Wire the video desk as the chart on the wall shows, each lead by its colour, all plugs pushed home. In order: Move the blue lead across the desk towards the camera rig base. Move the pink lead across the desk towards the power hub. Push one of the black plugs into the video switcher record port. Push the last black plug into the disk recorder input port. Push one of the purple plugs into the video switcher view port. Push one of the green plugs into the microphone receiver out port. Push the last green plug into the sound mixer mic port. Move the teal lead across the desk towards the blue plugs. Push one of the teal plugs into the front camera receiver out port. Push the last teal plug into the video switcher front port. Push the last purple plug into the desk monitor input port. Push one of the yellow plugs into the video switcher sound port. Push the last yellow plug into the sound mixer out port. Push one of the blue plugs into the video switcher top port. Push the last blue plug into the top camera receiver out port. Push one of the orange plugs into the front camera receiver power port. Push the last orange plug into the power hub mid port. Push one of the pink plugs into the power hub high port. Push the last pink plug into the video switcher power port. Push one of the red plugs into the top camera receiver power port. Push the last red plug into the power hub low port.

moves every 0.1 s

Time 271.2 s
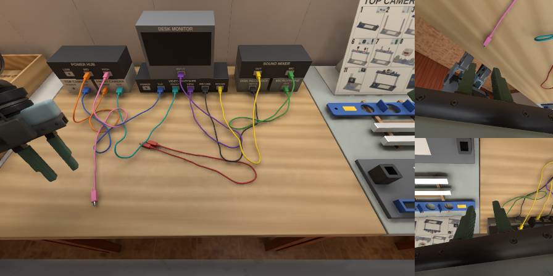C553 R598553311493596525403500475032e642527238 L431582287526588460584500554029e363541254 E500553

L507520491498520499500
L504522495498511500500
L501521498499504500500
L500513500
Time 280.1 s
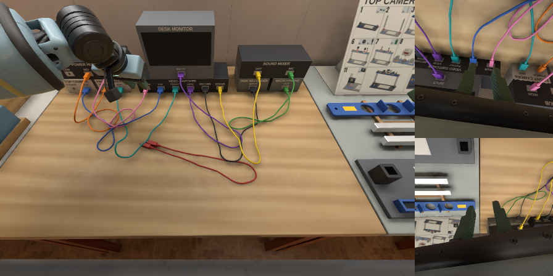C553 R598553311493596525403500475032e642527238 L453584359510587548402500520025e388538283 E500553

L535500464494531502500
L536501465495532502500
L536502464495532503496
L535502464495531504500e510498507
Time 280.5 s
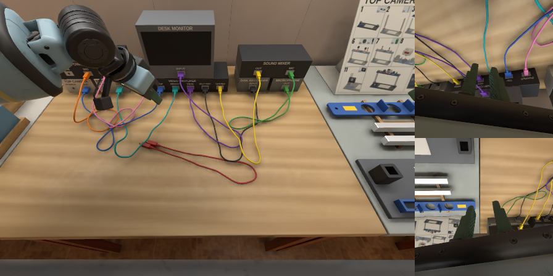C553 R598552311493596525403500475032e642527238 L468584343525591533422499562022e388538283 E500553

L535502464496532504500e512497508
L534502465496532504500e514497509
L534502464496532504495
L533501464497531505500
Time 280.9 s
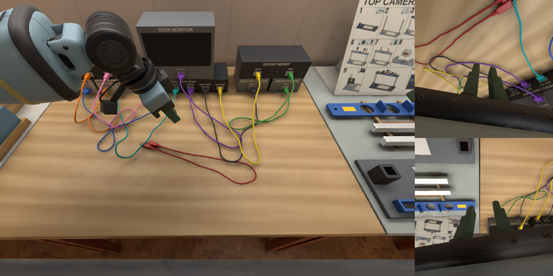C553 R598553311493596525403500475032e642527238 L483586327531594514460500592017e395538287 E500553

L532501464498531505500
L531501465499531505500
L531502466500531505500
L531503466500531505500e533497513
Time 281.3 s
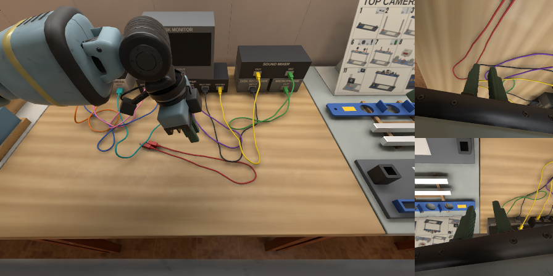C553 R598553311493596525403500475032e642527238 L496586312527596499507500600017e407538293 E500553

L527505470500527505500e532497511
L522508476501522504500e526500508
L514512484501515502500e519504505
L506518493500507501500e507508502
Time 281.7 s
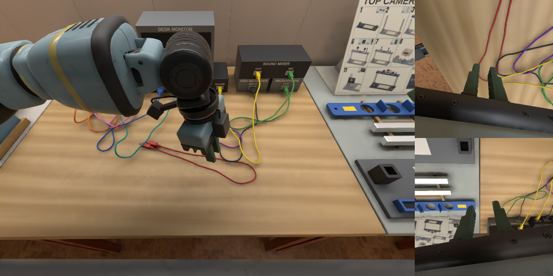C553 R598553311493596526403500475032e642527238 L506589301519598492540500592017e418538296 E500553

L501516498
L500508500
hold
hold
hold
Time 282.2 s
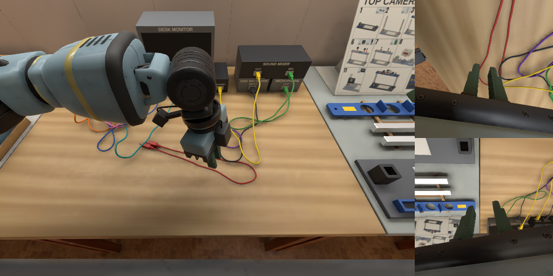C553 R598553311493596525403500475032e642527238 L506594300519598491541500591017e418540297 E500553

L500508502
L501517503
L501525503
L501528502
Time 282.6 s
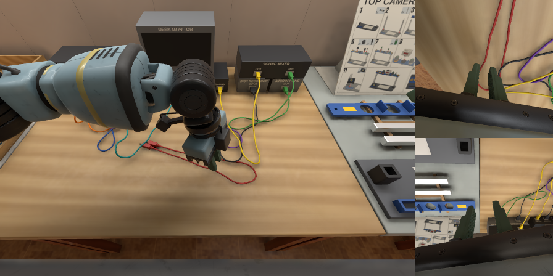C553 R598553311493596525403500475032e642527238 L506600301519598491541500591017e419544297 E500553

L501525501
L501519500
L500510500
hold
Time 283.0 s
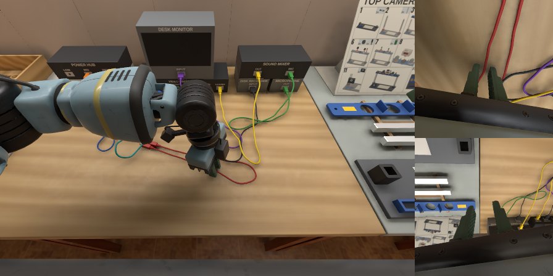C553 R598553311493596525403500475032e642527238 L507608301519598491541500591017e419549296 E500553

L500501500500500500483
hold
hold
hold
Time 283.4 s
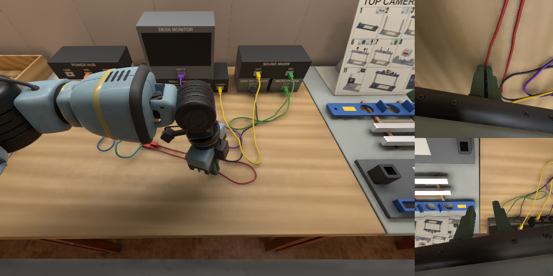C553 R598553311493596526403500475032e642527238 L507608301519598491541500591002e419549297 E500553

L500499501
L500491501
L502482499
L508482491500497500500e505488502
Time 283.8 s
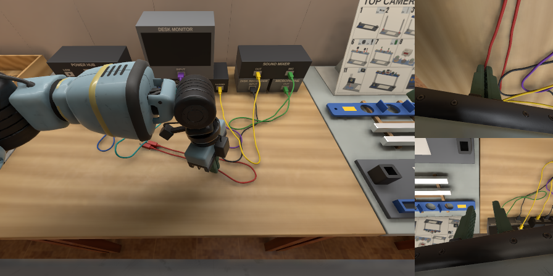C553 R598553311493596525403500475032e642527238 L507605301519598491541500591002e419547296 E500553

L517487481500493500500e514489504
L525492471500489500500e522494504
L531496465500487500500e531497504
L534498462500486500500e535496504
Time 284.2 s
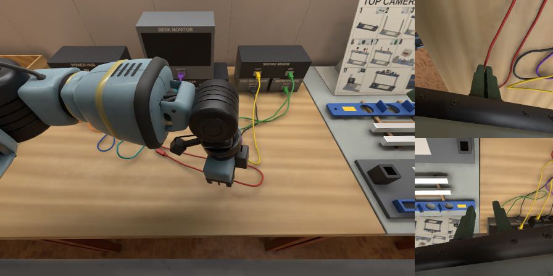C553 R598553311493596526403500475032e642527238 L517601290520598495527500596002e428543298 E500553

L533501462500486500500
L529504469500488499500
L522509476500491499500
L511515486500495500500
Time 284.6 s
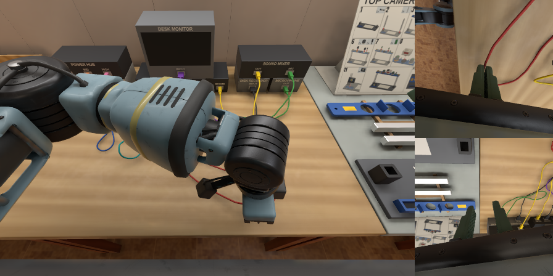C553 R598553311493596525403500475032e642527238 L529602275521598498509500600002e443544298 E500553

L503518496500498500533
L500512500
L500504500
hold
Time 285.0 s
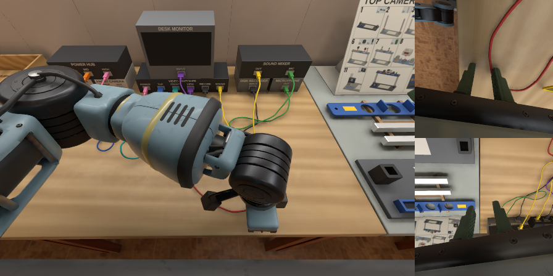C553 R598553311493596525403500475032e642527238 L530607274521598499507500600035e445547298 E500553

L500500500
hold
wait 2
L500489500
L500477500500499500497
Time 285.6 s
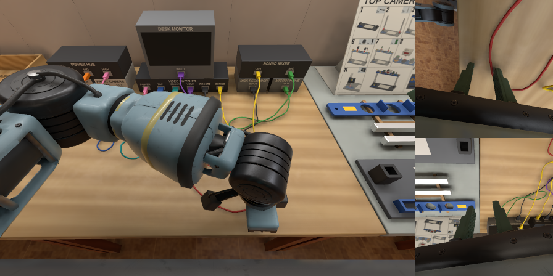C553 R598553311493596525403500475032e642527238 L530605274521598499507500600035e444546298 E500553

L498468502500495499500e496480501
L494465504500491499500e491478501
L490473507500484498500e485485501
L487485509500477497500e484490500
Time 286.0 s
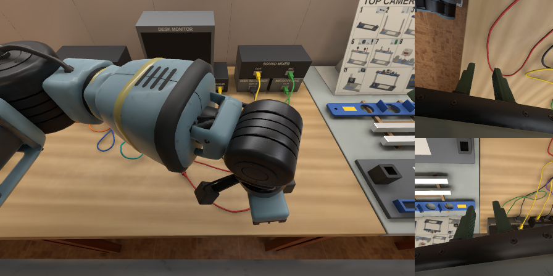C553 R598553311493596526403500475032e642527238 L528592276523597502493500600032e441538299 E500553

L484493511501472496500
L483496512502471495497
L482497512502470496500
L481497513502469496500
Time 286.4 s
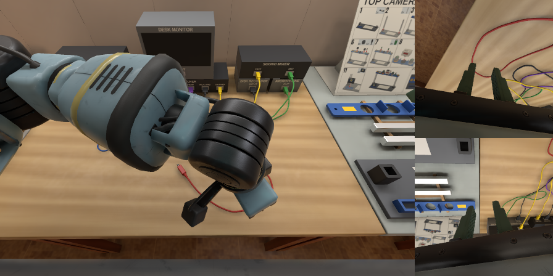C553 R598553311493596525403500475032e642527238 L520590281525596514451500587029e433537298 E500553

L481497514503469496500
L481497513503469497500
L480497513503469498500e494493499
L480497513504470498500
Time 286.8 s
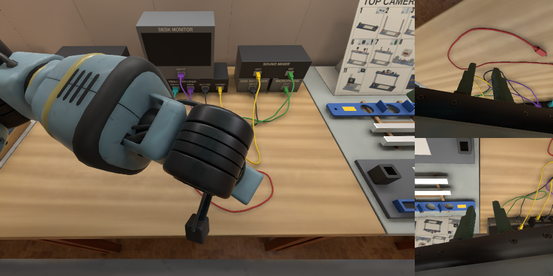C553 R598553311493596525403500475032e642527238 L512589287519594529417500555029e428535298 E500553

L479498512504470498500
L479498512504469498500
L479497512504469499500
L478497512504469500500e501493500
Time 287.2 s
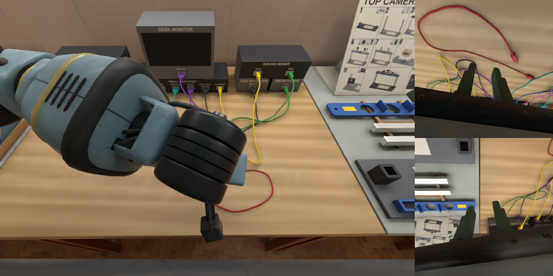C553 R598553311493596525403500475032e642527238 L502588293505591540401500512029e427534298 E500553

L478497511505469500500e504478498
Re500498499 L478497510505469501500e505471497
L479497510504470501500e506472496
L480500509503473501500e506475495
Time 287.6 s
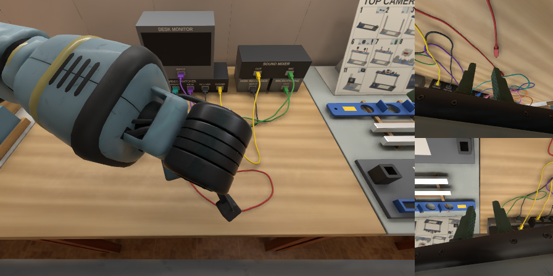C553 R598553311493596525403500475032e642527238 L493586298484588544406500466029e429524297 E500553

L484502507503478501500e504483497
L489509504502484501500e505498500
L494515503501491501500
L498518501
